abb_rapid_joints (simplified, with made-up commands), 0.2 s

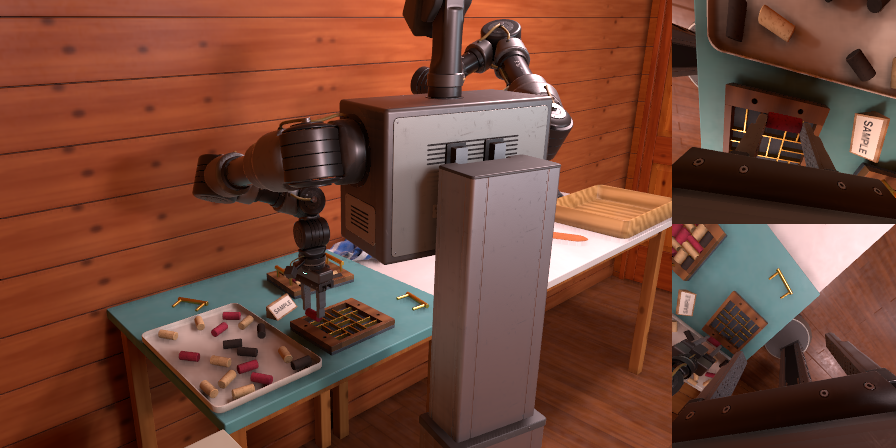R joints 120 26 -113 137 -65 12 -146, 380 -182 352, 0 0 -100, -27 -96 0, 110. L joints 74 17 -110 105 -70 -21 102, 408 124 84, 0 0 -100, 97 26 0, 47. Torso joints 915. Base. Camera -851 641 766, 86 -40 -32, -43 -90 -1
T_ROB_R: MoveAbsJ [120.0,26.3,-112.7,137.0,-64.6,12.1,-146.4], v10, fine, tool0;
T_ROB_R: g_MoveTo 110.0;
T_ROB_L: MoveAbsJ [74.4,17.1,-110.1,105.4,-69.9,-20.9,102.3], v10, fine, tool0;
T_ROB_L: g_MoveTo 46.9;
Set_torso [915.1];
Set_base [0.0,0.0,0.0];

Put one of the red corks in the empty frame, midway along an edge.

T_ROB_R: MoveAbsJ [120.1,26.1,-112.6,136.9,-64.6,12.3,-146.3], v10, fine, tool0;
T_ROB_L: MoveAbsJ [72.8,13.6,-110.1,103.0,-69.8,-21.7,103.0], v150, fine, tool0;
T_ROB_L: g_MoveTo 37.1;
